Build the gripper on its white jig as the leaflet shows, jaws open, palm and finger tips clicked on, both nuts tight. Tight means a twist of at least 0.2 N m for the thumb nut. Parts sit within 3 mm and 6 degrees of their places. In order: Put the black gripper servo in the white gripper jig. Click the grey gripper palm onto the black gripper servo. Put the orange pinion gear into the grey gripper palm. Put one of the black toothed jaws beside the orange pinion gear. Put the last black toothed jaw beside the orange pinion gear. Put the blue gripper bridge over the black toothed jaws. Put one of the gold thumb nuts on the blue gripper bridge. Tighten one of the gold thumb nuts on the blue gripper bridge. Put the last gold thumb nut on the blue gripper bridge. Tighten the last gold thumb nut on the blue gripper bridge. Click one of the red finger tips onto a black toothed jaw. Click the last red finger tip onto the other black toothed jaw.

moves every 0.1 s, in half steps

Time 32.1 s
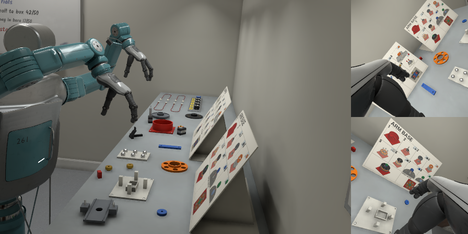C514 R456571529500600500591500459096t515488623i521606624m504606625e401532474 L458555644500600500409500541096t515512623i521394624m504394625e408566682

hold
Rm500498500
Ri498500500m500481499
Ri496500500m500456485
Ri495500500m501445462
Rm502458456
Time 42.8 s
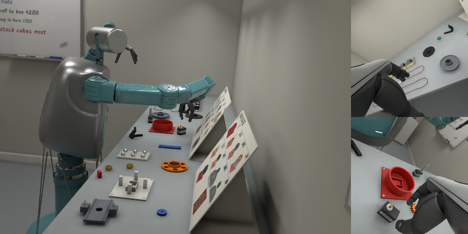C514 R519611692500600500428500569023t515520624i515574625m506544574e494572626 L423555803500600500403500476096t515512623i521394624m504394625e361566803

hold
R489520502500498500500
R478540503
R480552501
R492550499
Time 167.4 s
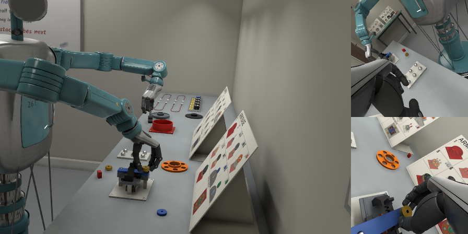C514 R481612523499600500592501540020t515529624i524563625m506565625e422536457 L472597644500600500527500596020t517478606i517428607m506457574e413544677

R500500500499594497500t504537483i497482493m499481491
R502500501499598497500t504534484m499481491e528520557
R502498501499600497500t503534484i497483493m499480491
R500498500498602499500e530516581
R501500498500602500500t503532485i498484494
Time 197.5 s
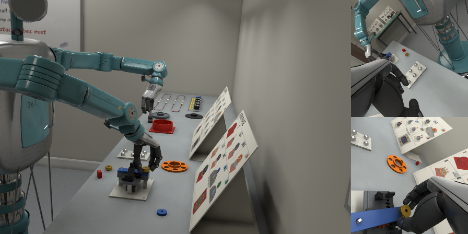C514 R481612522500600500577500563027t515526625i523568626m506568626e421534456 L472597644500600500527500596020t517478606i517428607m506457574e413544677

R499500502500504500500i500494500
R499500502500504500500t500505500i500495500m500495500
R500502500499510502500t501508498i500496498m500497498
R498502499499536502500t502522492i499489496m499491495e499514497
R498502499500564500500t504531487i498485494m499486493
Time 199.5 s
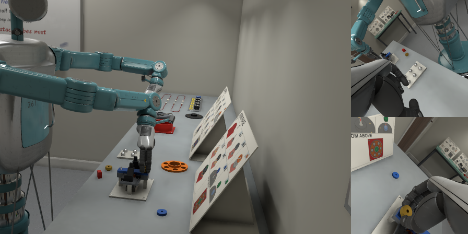C514 R481613523500600500488500401017t512531624i524561625m506565625e431551501 L472597644500600500527500596020t517478606i517428607m506457574e413544677

R497500501t508526490i497488496m500485494
R497502501500506500500t507528488i498487495m500484493
hold
Rt507528489m499485493
Rt506527489
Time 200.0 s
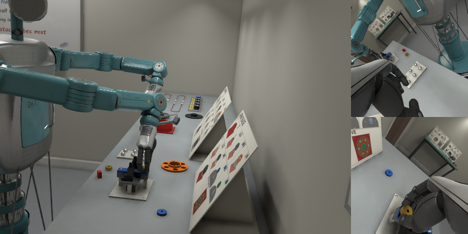C514 R481613523500600500477500403016t515532624i525561625m506564625e431552505 L472597644500600500527500596020t517478606i517428607m506457574e413544677

R498500499502496501500t503514496i498494498m500492497
R498500499502492501500t499500500i499500500m501500500
R500500500500470500500t500499500i500501500m500501500
R500498500500434500500t500499500i500501500m500502500
R500496500500404500500t500499500i500502500m500502500
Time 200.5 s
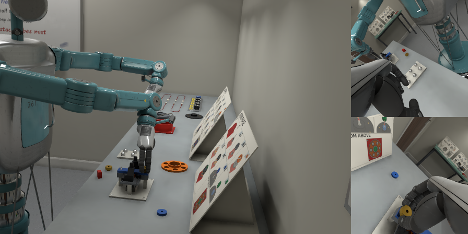C514 R481612523500600500501500400021t515528624i525563625m506566625e432551498 L472597645500600500527500596020t517478606i517428607m506457574e413544677

R500496500500392500500t500499500i500502500m500503500e500468404
R498498499502388501500t500498499i500503500
R498502499501388503500i500502500m500501500
R499504497501388503500e477472405
R500504500502388501500t500499500i500501500
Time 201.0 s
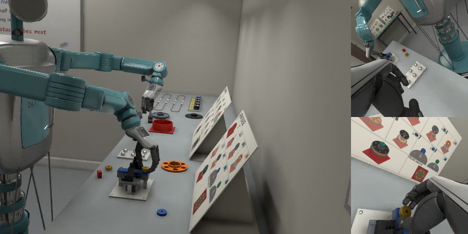C514 R481612523499600500586500448026t515526623i525566625m506568625e429543472 L472597644500600500527500596020t517478606i517428607m506457574e413544677

R500502500502404501500t500499501
R500500500501446498500i499501500
Ri499501500
hold
hold
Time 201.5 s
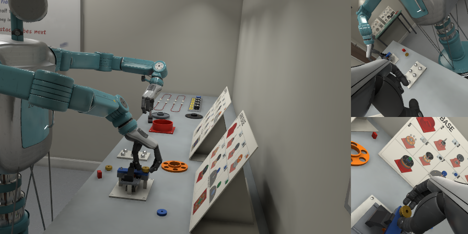C514 R481612523501600499600499491027t515525624i524568625m506568625e425542462 L472597645500600500527500596020t517478606i517428607m506457574e413544677

R501500498501504503500t500504500i500496500m500496500
Rt500505500m500495500
R500500500500504500500i500496500m500495500
R501500498500508500500t500502500i500496500m500496500e504494508
R500500500500524500500t502514496i499494498m500494497
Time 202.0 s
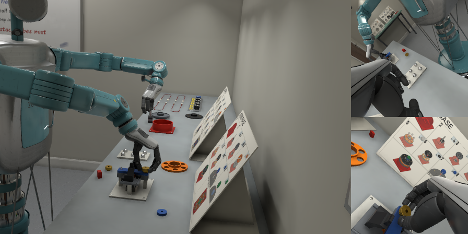C514 R481612523500600500599500486020t515528625i524564625m506564626e425541463 L472597644500600500527500596020t517478606i517428607m506457574e413544677

R500500500500540500500t503529489i498487495m499488494
R500502500500552500500t505538482i497483493m499483491
R500500500500562500500i497483493
R500500500498566499500t509537482i497482493m499481491e518510557
R500500500498564499500
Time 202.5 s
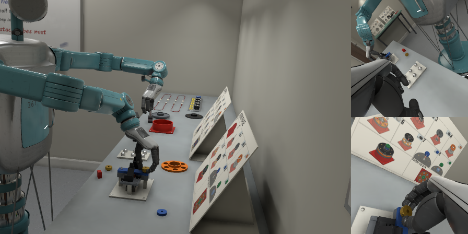C514 R481613523500600500581500442015t508533623i524561624m506564625e429544474 L472597645500600500527500596020t517478606i517428607m506457574e413544677

R500500500498548499500t514533484i497485494
R501500498500532500500t515529487i496486495m501483492
R500500500500486500500
Rt516529487
Rt515530487i496483494m501485493
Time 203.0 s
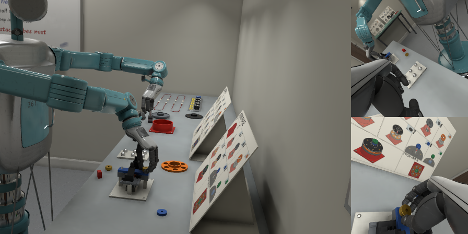C514 R481613523500600500573500432014t511533623i525563625m505561624e430546477 L472597644500600500527500596020t517478606i517428607m506457574e413544677

hold
hold
Rt511525490i496485494m500489495
Rt511521492i497487495m500492496
Rt506511497i498493498m500496498
Rt499500500i501499500m500499500
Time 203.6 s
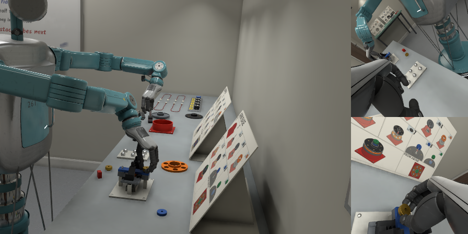C514 R481613523500600500574500432016t512532623i525565626m507562624e430546477 L472597644500600500527500596020t517478606i517428607m506457574e413544677

Rt499499500i501500500m499500500
Rt500499500i500501500m500501500
Rt501499500i500502500m500502500
R500500500t501498500i500503500m500502500
Rt503495500i499504500m500505500
Rt504495500i499502500m500506500
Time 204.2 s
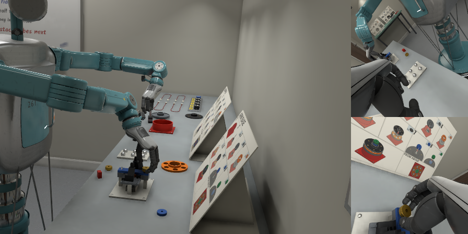C514 R481613523500600500573500432024t512528624i525568626m506566625e430546477 L472597644500600500527500596020t517478606i517428607m506457574e413544677

hold
Rt501499501m500501501
R500500500500512500500
R501498503500536500500m500498500
R501498504500554500500t500501500e508508548
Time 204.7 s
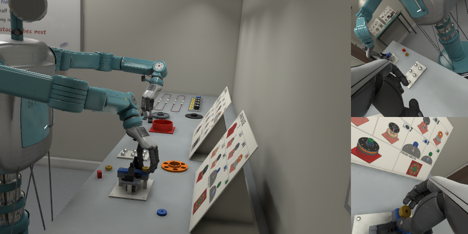C514 R481612523500600500565500424029t515525625i524569626m506569626e431547480 L472597644500600500527500596020t517478606i517428607m506457574e413544677

R499500502500560500500
R500500500500546500500
R500502500499522502500
hold
R499500502500500500500
